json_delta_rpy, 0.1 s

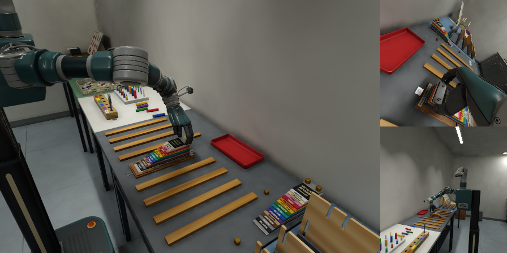R 546 -297 89, 0 -2 -100, -1 -100 2, 62, tips 15 8 125, 24 85 125, 7 85 125, -10 40 65, -22 39 59. Base. Camera 119 -1028 598, 47 75 -47, 85 -53 0

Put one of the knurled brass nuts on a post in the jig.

{"arm": {"position": {"x": 0.3, "y": -0.1, "z": 9.6}}}
